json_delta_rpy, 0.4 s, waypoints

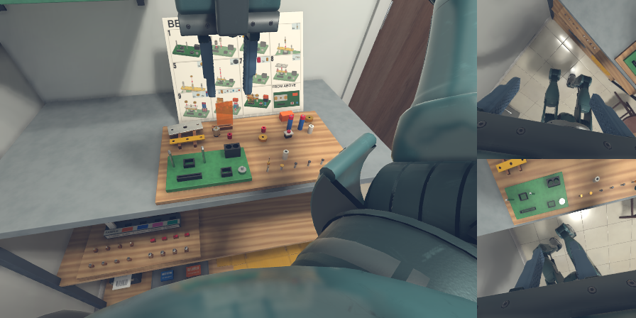R 325 -233 289, 0 1 -100, -51 -86 -1, 42. L 376 179 341, 0 0 -100, 0 -100 0, 110. Base. Head -40 46. Camera 91 -52 441, 53 -45 -72, -65 -76 0

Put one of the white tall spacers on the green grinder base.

{"right": {"position": {"x": 0.9, "y": -73.4, "z": -43.6}, "rotation": {"roll": -0.3, "pitch": -0.1, "yaw": -26.0}, "grip": 0.23}, "left": {"position": {"x": 0.0, "y": 0.0, "z": -0.4}}, "base": {"forward": -0.1, "left": -0.1, "turn_left": 0.0}}
